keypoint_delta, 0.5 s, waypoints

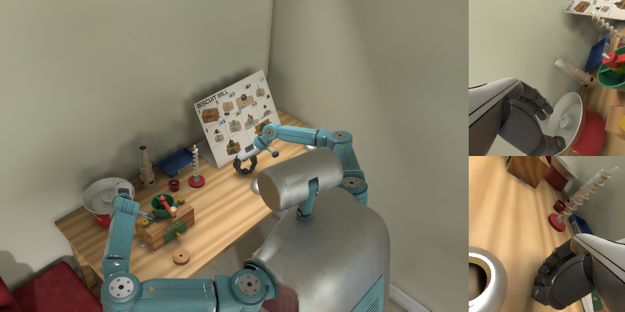R 70 1268 1364, 0 100 0, -99 0 -11, 21, tips 15 29 124, 21 64 125, 4 65 125. L -359 1087 1004, -32 90 30, 12 36 -93, 40, tips 15 -19 124, 21 -74 125, 4 -74 125. Base. Camera 1290, 1 66 76, 100 -2 0

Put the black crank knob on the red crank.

R500462500486500498516500501t500507498i500494498m500498499 L500500500501501496499498504t500501500 B500500500
